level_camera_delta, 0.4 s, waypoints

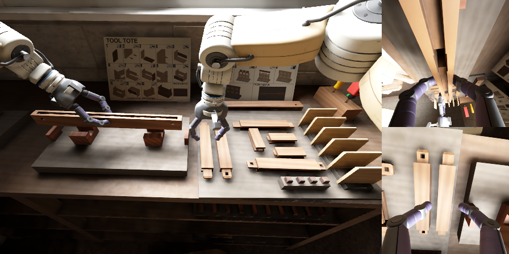R 56 400 357, -2 100 0, -100 -2 -4, 50, tips 0 -34 146, 0 33 147. L -275 349 400, 58 81 5, 4 -9 100, 19, tips 0 16 145, 0 -19 146. Base. Head -8 44. Camera 501, 0 70 71, 100 0 0

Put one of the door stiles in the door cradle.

R497515497500504498501t500501500i500501500 L501511508501500501485t500470484i500546468 B500500500
